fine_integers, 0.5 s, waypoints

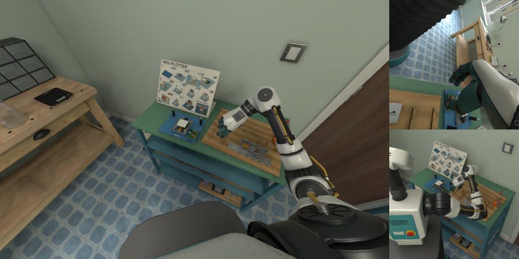R 429 -266 165, 30 18 -94, -41 91 5, 34, tips 15 23 124, 24 72 125, 6 72 125, -10 40 66, -22 39 59. Base. Head -15 48. Camera 81 -24 655, 62 -17 -76, -26 -97 1
42937,-26611,16494,-5685,27389,1688,3403,1501,2261,12448,2367,7157,12531,635,7172,12513,-990,4013,6643,-2172,3864,5948,0,0,0,-2603,8370

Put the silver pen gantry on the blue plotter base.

42968,-26655,16464,-5681,27385,1699,3325,1500,2250,12447,2366,7136,12523,657,7185,12513,-998,4020,6578,-2152,3858,5942,-5142,-9049,1109,-2601,8370
